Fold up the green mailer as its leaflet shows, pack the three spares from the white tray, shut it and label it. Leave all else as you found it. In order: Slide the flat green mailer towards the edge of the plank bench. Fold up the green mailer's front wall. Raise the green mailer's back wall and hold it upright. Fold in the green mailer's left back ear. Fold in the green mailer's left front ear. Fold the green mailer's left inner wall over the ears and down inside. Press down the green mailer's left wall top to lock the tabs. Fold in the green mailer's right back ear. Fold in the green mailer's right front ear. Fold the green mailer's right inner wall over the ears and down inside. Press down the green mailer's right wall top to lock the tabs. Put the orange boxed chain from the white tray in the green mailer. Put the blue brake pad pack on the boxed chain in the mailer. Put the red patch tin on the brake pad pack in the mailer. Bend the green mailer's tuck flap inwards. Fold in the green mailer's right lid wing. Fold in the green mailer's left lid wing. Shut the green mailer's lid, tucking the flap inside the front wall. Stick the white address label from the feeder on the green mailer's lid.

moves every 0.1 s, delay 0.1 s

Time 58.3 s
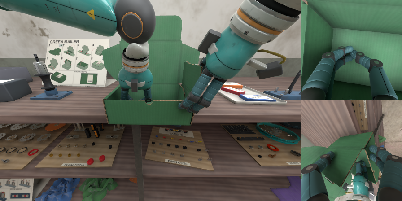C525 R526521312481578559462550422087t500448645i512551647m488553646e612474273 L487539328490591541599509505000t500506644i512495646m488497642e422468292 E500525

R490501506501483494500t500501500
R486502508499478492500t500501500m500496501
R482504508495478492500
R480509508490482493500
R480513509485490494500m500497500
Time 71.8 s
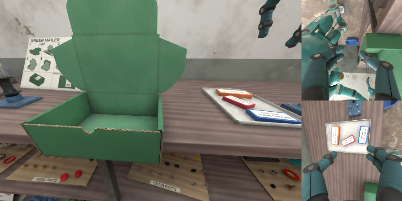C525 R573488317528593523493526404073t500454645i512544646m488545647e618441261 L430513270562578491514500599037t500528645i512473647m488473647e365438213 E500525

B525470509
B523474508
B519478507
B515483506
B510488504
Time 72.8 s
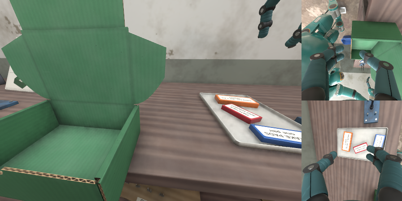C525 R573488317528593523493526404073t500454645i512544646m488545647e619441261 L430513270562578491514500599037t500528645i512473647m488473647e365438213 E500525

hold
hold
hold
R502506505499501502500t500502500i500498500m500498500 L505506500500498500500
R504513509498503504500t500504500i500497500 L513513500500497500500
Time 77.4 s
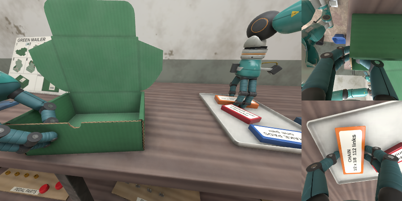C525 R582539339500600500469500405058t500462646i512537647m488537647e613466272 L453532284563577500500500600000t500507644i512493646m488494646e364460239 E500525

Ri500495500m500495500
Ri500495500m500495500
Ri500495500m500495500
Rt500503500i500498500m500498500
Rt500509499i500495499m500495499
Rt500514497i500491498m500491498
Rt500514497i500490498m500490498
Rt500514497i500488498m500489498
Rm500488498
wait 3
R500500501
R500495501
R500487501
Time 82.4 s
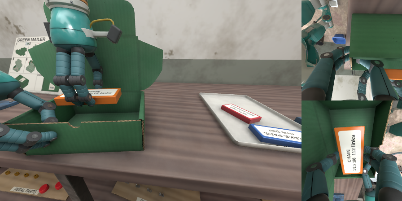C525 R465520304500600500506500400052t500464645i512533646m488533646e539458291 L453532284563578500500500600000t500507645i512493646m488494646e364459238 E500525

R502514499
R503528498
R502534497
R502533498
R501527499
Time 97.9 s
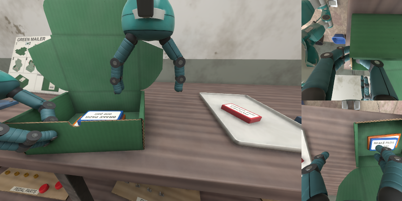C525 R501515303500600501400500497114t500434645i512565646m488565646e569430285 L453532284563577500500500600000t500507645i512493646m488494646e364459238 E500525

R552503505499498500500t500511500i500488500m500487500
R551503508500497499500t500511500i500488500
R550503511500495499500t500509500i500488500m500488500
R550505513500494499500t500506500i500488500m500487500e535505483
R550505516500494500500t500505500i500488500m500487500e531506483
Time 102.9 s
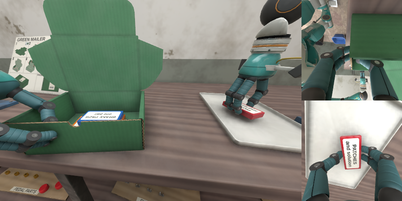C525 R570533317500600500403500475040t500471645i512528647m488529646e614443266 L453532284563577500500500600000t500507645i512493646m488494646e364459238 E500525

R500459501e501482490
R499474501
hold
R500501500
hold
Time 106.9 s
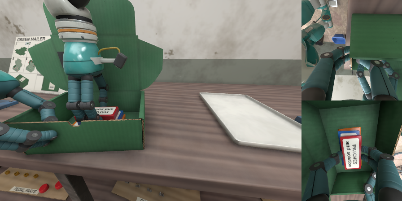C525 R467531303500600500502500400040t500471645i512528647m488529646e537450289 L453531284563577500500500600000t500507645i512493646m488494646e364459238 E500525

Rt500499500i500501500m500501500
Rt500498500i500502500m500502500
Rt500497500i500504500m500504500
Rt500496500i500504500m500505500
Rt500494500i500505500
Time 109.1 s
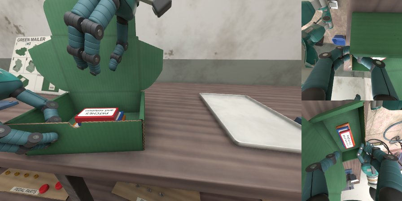C525 R478501300459591494484486402057t500462645i512537646m488536646e575440287 L456531284560580500499500600004t500512645i512490646m488490647e365460241 E500525

R525478502501506524500 L534493504500496516500t500496501i500504501m500505500
R522482502509501521500 L521498502500497510500t500496501i500504501m500505500
R518488502517496518500 L508504500500498504500t500495500i500504500m500505500
R513493503521492514500 L502507500t500494500i500506500m500501500
R511496505523491511500 L502507500t500494500i500506500
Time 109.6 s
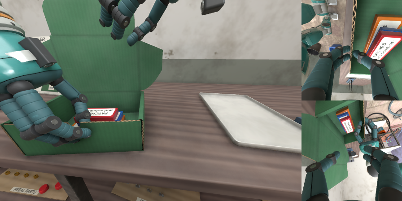C525 R489490301427569503483486403057t500462645i512537646m488536646e605448276 L468529285541591502495500600005t500512646i512489647m488490647e375463260 E500525

R511498507524491510500 L502505501t500495500i500503500
R510498507524491510500 Lt500492496i500507496m500508497
R510498508523491510500 Lt500485490i500514492m500515493
R509499509523491509500 Lt500479486i500520489m500521490
R508499510524491509500 L500505500m500519491
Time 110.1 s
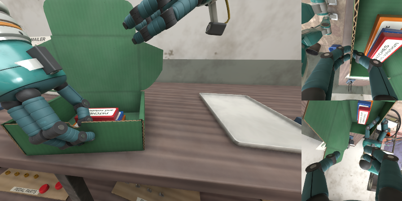C525 R495487305412545516499532405057t500462645i512537646m488536646e616458268 L469532285541591503494500600000t500507645i512492647m488491647e376464261 E500525

R507498511525491509500 L500509500
R507498512524490510500 L499509500
R507498513524490510500 L499509500t500479488
R507497514525491510500
R506496513523492509500
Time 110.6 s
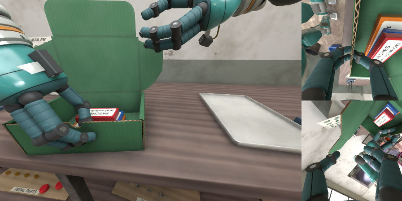C525 R499485311403521514505570429057t500462645i512537646m488536646e619483264 L470533285541591503494499600000t500506644i512493646m488493646e376465261 E500525

R504498509514495506500
hold
R499499501501500500500
hold
R499500502499500500500
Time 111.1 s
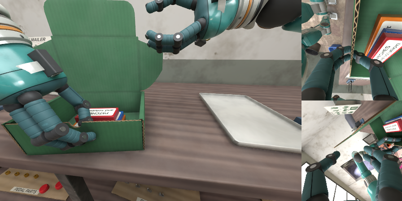C525 R501484314401510510503585447057t500462645i512537646m488536646e616497263 L470532285541591503494499600000t500506644i512493646m488493646e376465261 E500525

R498499509492500499500
R495497516485500499500
R493496520482500499500
R490497519484500499500
R477500511499501499500
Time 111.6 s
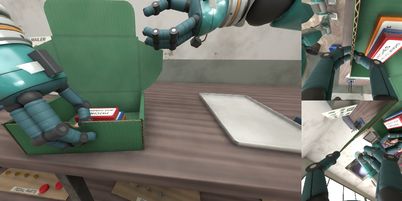C525 R499483320401513508504573432057t500462645i512537646m488536646e612493267 L470532285541591503494499600000t500506644i512493646m488493646e376465261 E500525

R465503503514500500500
R474505497522499502500
R491505494525499503500
R501504492527498503500
R501503493527498502500
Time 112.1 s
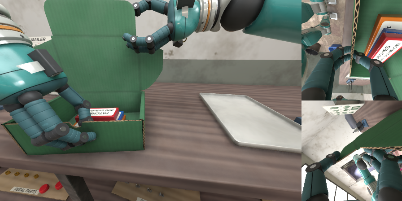C525 R488484321401509509503587450057t500462645i512537646m488536646e605498272 L470532285541591503494499600000t500506644i512493646m488493646e376465261 E500525

R500503494526498502500
R500503494526498502500
R500505493525497502500
R500508492525496502500
R500509492526496502500
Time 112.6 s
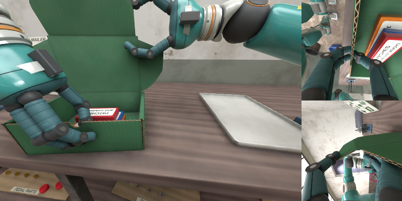C525 R489486316400501507501600497058t500462645i512537646m488536646e602510267 L470532285541591503494499600000t500506644i512493646m488493646e376465261 E500525

R500510492526496501500
R500516492527496501500t500501500i500503501
R500522493527495500500i500504501
R500525497519496500500i500507501
R500524501510498500500t500502500
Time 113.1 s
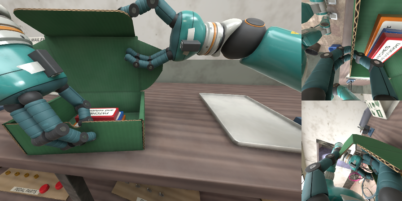C525 R489492310400498499498590543057t500460645i512532646m488536646e597521261 L470532285541591503494499600000t500506644i512493646m488493646e376465262 E500525

R499522504502499500500t500503500i500508500
R499519505497500500500t500504500i500509500
R500512505496500499500t500505500
R503505503497500499500t500503500i500509500m500503501
R518498500495502499500
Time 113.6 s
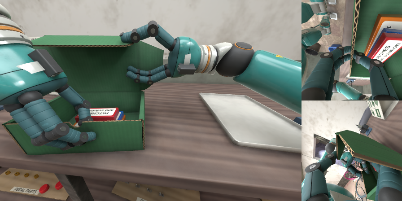C525 R489501311400498498497588547060t500459646i512537647m488536646e594525258 L470532285541591503494499600000t500506644i512493646m488493646e376465262 E500525

R533494498490505499500i500506499m500502500
R533499497481508498500i500499500
R525505496474510498500t500501500i500496500e536483482
R518509497471511498500t500499500i500495500e535478485
R515510498470512497500t500498500e532474489
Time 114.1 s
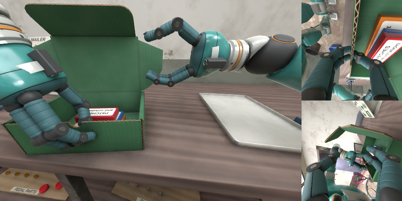C525 R502501309400501509503598522062t500462646i512543647m488539647e608520250 L470532285541591503494499600000t500506644i512493646m488493646e375465261 E500525

R513510497470512497500e530468494
R512509497471512498500e528460499
R511508498471512498500e525452504
R510507499470511497500e520444508
R509506500470511497500e514440511
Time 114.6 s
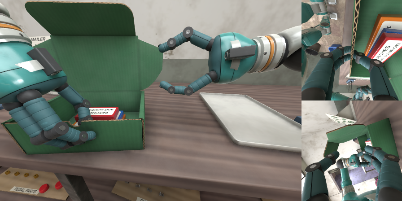C525 R509506308405516527506594466062t500460646i512539647m488539647e625500248 L470532285541591503494499600000t500506644i512493646m488493646e375465262 E500525

R509504501471512497500e509440512
R510505501470512497500e504448510
R510504502470512497500
R509503503470512497500
R508503504470512497500
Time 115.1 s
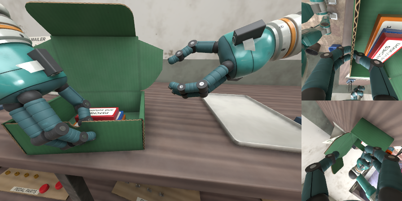C525 R514509308413538532498562421062t500460646i512539647m488539647e629472253 L470532285541591503494499600000t500506644i512493646m488493646e376465261 E500525

R507502506470512497500
R506502506472511498500
R504501504482507499500
hold
hold
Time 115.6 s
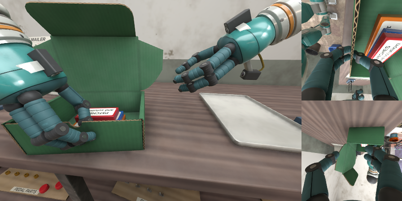C525 R518510310421556526482518403062t500460646i512539647m488539647e627466255 L470532285541591503494499600000t500506644i512493646m488493646e376465261 E500525

hold
hold
hold
R500502501
hold
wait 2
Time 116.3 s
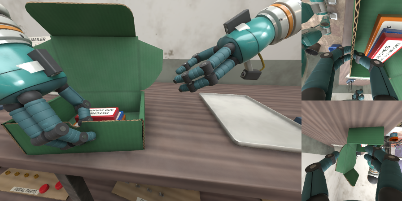C525 R518510310421556525482518403062t500460646i512539647m488539647e627466256 L470532285541591503494499600000t500506644i512493646m488493646e376465261 E500525

R493503522t500505500i500495500m500495500
R484506540
R469507532t500505500i500495500m500495500
R460505511i500498500m500498500
R472502489t500507498i500495499m500495499
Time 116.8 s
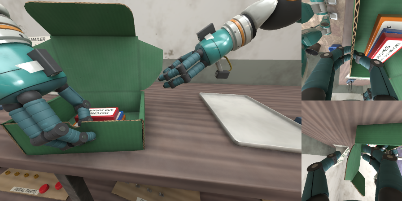C525 R509512321421556525482518403053t500465646i512535647m488534647e620471265 L470532285541591503494499600000t500506644i512493646m488492646e376465261 E500525

R491501474t500501500i500499500m500499500
R499500469e508491492
R495500469
R486499471
R476497474
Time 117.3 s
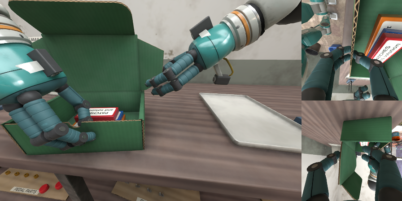C525 R503513307421556526481518404053t500463646i512533647m488533646e618469267 L470532285541591503494499600000t500506644i512493646m488492646e375465261 E500525

R469495481t500503499
R465494490e474513522
R465496500t500504499
R467499509
R473501518t500503500
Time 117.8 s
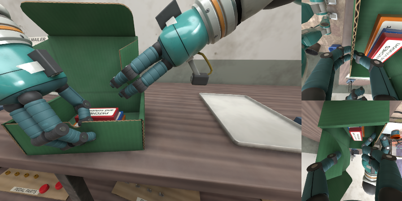C525 R486511302421556526481518403050t500466645i512533647m488533647e608476276 L470532285541591503494499600000t500506644i512493646m488493646e376465261 E500525

R480501525t500501500
R489501528e485492510
R495501527t500498501
R498500518
R501500504t500496501
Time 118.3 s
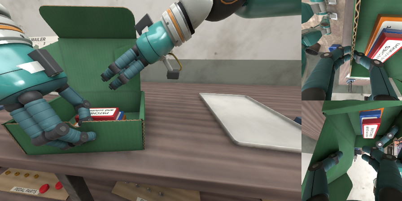C525 R479511314421556526481518403046t500470645i512533647m488533647e598476282 L470532285541591503494499600000t500506644i512493646m488493646e376465261 E500525

R507500481
R515501464t500495500
R527501467t500496500e529499481
R535501477499499498500t500504500i500496500m500496500
R528503477494494492500t500505500i500495500m500495500
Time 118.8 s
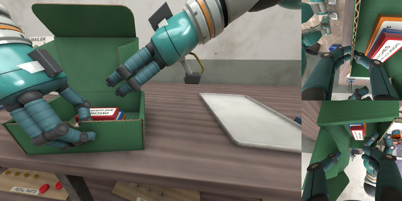C525 R488511302421556526481518403051t500465645i512533647m488533647e606477278 L470532285541591503494499600000t500506644i512493646m488493646e376465261 E500525

R516505473489488486500i500495500m500495500
R510505471487485483500t500501500i500499500m500499500
R509505472487486483500t500505499i500496499m500497499
R505504482492491489500t500503500i500498500m500498500
R501501494t500504499i500497499m500497499
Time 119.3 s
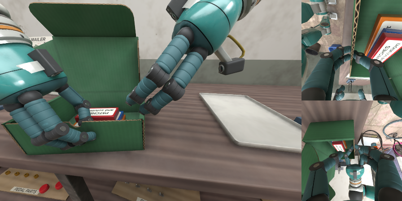C525 R496513286436577498504501400039t500472645i512528646m488527646e608463276 L470532285541591503494499600000t500506644i512493646m488493646e376465261 E500525

Rt500499500i500501500m500501500
Rt500499500i500500501m500500501
Rt500499501i500500501
hold
L499506500t500489494i500509496m500510496
L499502500t500501500i500501500m500501500
L499501500t500501500i500499500m500499500
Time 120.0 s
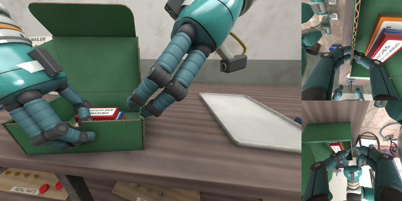C525 R497514286437578497506500400037t500472646i512527647m488526647e607463277 L470532285541591503494500600000t500507644i512492646m488492646e376465261 E500525

Lt500502500i500497500m500497500
R491502500500500496500 L496492501t500503500i500496500m500496500
R474504499500500490500 L489477500t500509500i500492500m500492500
R460506498501500487500e441486532 L483466500t500517500i500484500m500485500
R456507497501500485500 L482464500t500515500
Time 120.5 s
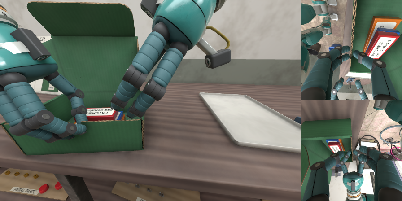C525 R489514285445583497506500400037t500472646i512526647m488526647e599461282 L466525285540591503494499600011t500514645i512486646m488486646e374461259 E500525

R464513498501500488500 L475471500501500496500t500506500i500495500m500495500
R475524499 L461483501504500490500t500508501i500492501m500492501
R484529499500500499500t500506500i500494500m500494500 L451492501507499486500t500509501i500491501m500491501
R489524499 L449494502508498485500m500491500
R491519499t500506500i500494500m500494500 L450494504508498485500i500495500
